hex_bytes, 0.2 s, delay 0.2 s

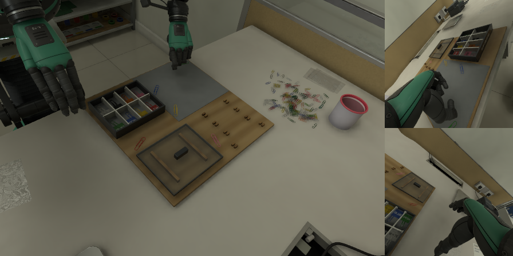R -211 402 426, 0 100 0, 64 0 -77, 96, tips 15 -12 123, 21 106 124, 4 106 125, -13 107 122, -28 104 102. L 6 563 757, 0 100 -5, -17 5 98, 16, tips 17 -25 107, 17 -69 108, 7 -43 74, -10 -41 66, -22 -39 60. Camera 609, 10 75 65, 99 -13 0

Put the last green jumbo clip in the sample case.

8007FF80080080080000080080080080080080080080080080080080080080080077B8768937FB7FD76DD3F800800800800800800800800800800800800800800800
